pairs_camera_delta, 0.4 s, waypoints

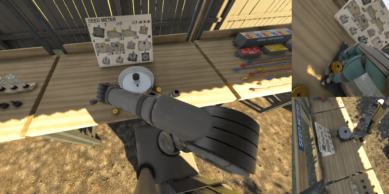R -158 -8 543, 0 50 87, -13 -86 50, 23, tips 13 15 105, 12 64 105, 5 36 61. Base. Head -10 58. Camera 519, 0 -53 -85

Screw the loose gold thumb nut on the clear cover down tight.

position x=+0 y=+0 z=+0 rotation rx=-0.1 ry=-22.1 rz=-36.1 grip=-1 thumb thumb_x=+0 thumb_y=+0 thumb_z=+0 index index_x=+0 index_y=-1 index_z=+0 middle middle_x=+0 middle_y=+0 middle_z=+0 | base forward=+0 left=+0 turn_left=+0.0
